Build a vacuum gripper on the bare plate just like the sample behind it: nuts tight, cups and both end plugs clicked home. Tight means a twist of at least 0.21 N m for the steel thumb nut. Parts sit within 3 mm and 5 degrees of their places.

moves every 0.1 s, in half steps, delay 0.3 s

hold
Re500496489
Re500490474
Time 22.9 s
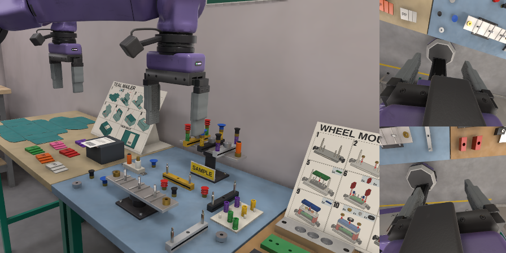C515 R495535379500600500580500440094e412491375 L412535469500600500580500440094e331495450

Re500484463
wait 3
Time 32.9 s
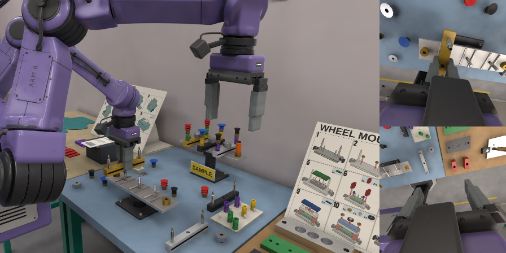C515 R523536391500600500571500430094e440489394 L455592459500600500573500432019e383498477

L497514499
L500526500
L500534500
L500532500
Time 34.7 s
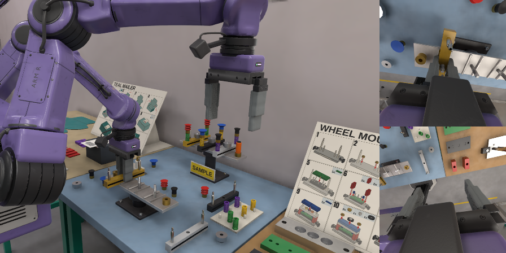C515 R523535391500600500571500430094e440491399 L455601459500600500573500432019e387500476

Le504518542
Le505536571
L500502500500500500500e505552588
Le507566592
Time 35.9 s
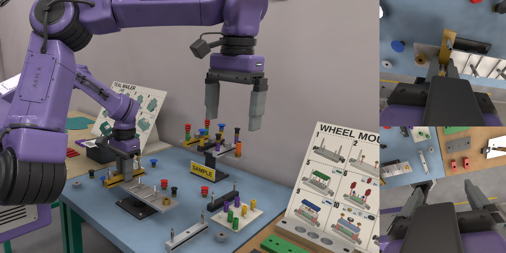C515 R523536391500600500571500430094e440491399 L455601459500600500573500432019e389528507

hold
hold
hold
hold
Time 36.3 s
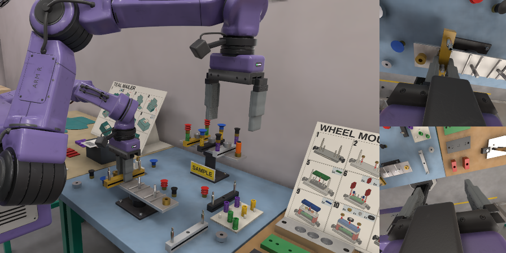C515 R523536391500600500571500430094e440491399 L455601459500600500573500432019e390540511

R500500500500500500460 L500502500500500500510
R500500500500500500460 L500502500500500500509
R500500500500500500460
R500500500500500500474
hold
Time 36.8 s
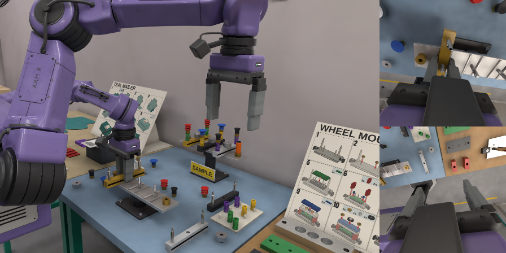C515 R523535391500600500571500430058e440491399 L455601459500600500573500432029e390540511

hold
R500500506 L500492500
R503502525 L499470503
R509512548 L492442507e487470501
R511538575 L477414518e469456508
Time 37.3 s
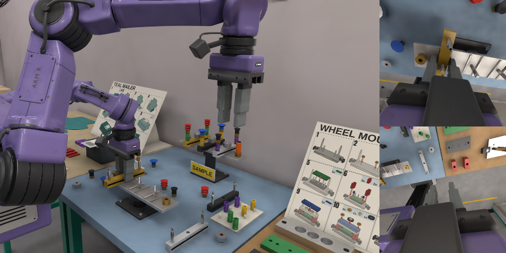C515 R523536391500600500571500430028e440491399 L455601459500600500573500432028e390540511

R512564594e509514527 L459404532e449452518
R513580603e511510517 L439408548e428452529
R513586603e517510515 L422422559e409462536
R514590600e523512514 L410438566e395474540
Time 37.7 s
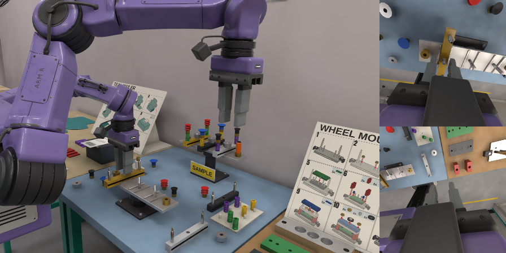C515 R525539400500600500571500430028e441493403 L453590461500600500573500432028e385533512

R514592600e531512507 L402454572e386488539
R514594600502498499500e541510501 L399468575e381500537
R513594598e545516510 L397478578e377510532
R513596596e548524517 L396486578e374520524
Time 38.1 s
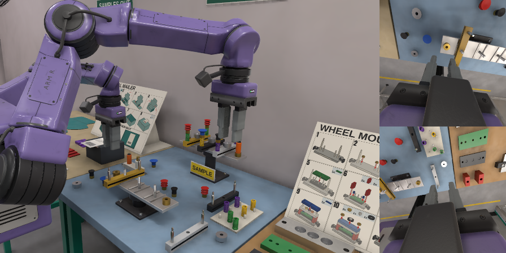C515 R527555418500600499571500430028e445495406 L439576471501600500573499432028e367528519

R513598592e548534528 L396496578e373528516
R512600590e549542532 L399506575e376538508
R513602585e551548531 L410518566
R513606581e548554535 L435528548
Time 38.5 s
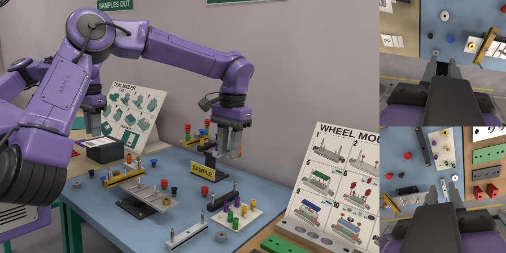C515 R529572436499600499572500430028e454499408 L421572485501600500573499432028e344532524

R511600566 L460530529
R510584546 L482520514
R506560526
R502532510
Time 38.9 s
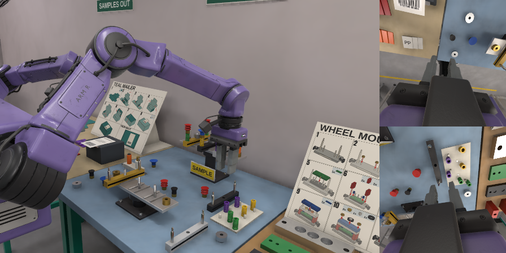C515 R531591451500600499572500430028e463509415 L406575495501600500573499432028e328539524

hold
R500502500
hold
hold
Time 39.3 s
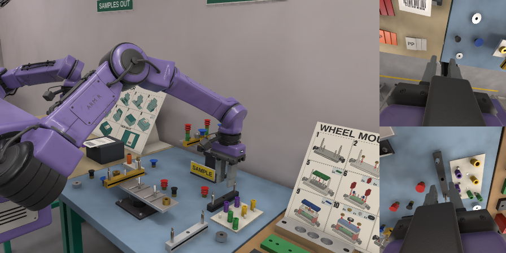C515 R532601456500600500572500430028e465513417 L405577496500600500573500432028e327539524

R500524500500498500500
R500548500
R499562498
R500558500
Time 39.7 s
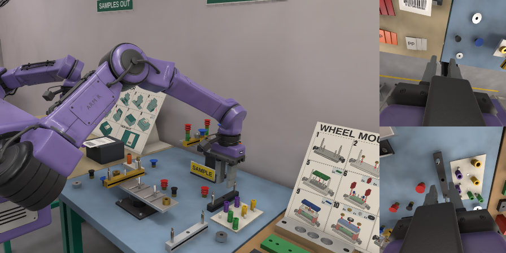C515 R532601456500600500572500430028e465513418 L405577496500600500573500432028e327539524

R500548500
R500538500
R500522500
hold
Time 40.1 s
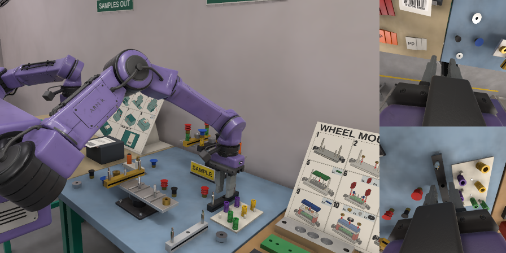C515 R532611456500600500572500431028e468517419 L405577497500600500573500432028e327539524

hold
hold
R500500500500500500472
hold
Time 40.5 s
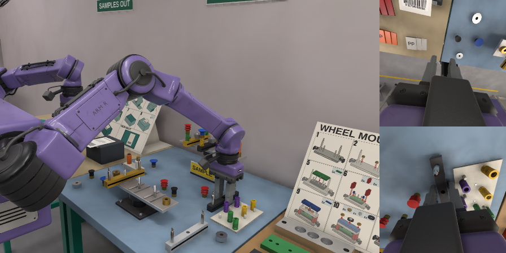C515 R532615456500600500572500431028e468519420 L405577496500600500573500432028e327539524

hold
hold
R499496498
R496476500
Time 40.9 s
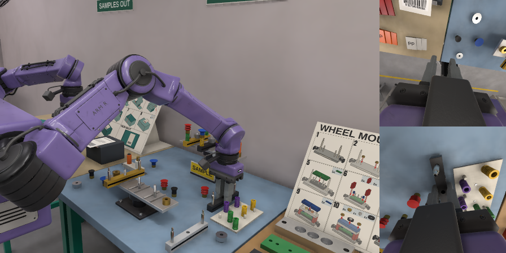C515 R532615456500600500572500431019e468519420 L404577496500600500573500432028e327539524

R488450498
R465426494
R438412490e449426464
R414412489e439416451
R398418487e437416439
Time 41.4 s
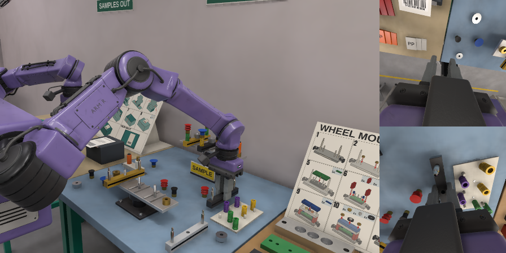C515 R530608455500600500572500431019e465514418 L405577497500600500573500432028e327539524

R389432486e434426436
R382442485e432434432
R379450484499498503500e435442429
R377456484e439450428
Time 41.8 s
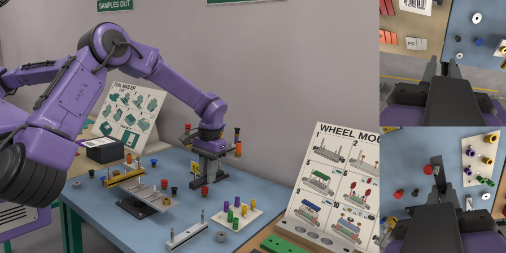C515 R513594453501600501572500431019e453499409 L404577496500600500573500432028e327539524

R385466486e447462433
R393478485e482468423
R397488485e545476396
R395498486e583488389
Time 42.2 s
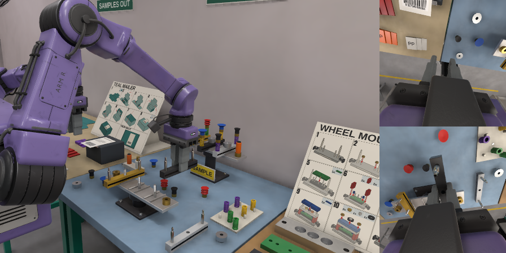C515 R492586450501600500573500431019e442490396 L404577496500600500573500432028e327539524

R402508487500498500500e582502413
R428524492e560510457
R455530496e542510486
R478522500
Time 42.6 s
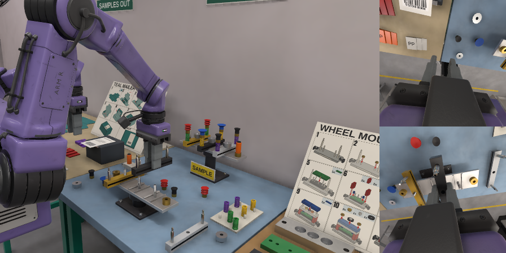C515 R474585447501600500573499432019e451487379 L405577496500600500573500432028e327539524

hold
hold
hold
R500500500
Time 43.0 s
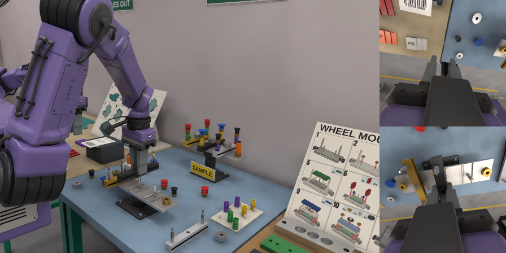C515 R468589447501600500573499432019e456488378 L405577497500600500573500432028e327539524

hold
R503504501
R503506501
R503510501
